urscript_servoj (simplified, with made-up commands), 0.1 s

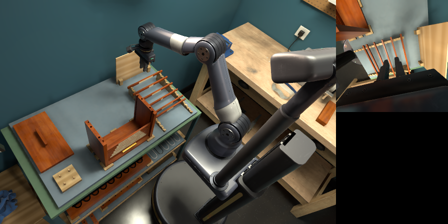R joints -8 46 58 0 76 -83, 617 79 294, 0 0 -100, 100 1 0, 18. Torso joints 580. Base. Camera -63 687 1146, 36 -49 -79, -65 -74 17
servoj([-0.1397, 0.8101, 1.0041, 0.0020, 1.3274, -1.4451])
rq_move(213)
set_torso([0.580])
set_base([0.000, 0.000, 0.0000])

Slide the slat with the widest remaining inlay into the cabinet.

servoj([-0.0745, 0.9070, 0.9032, -0.0012, 1.3276, -1.5093])
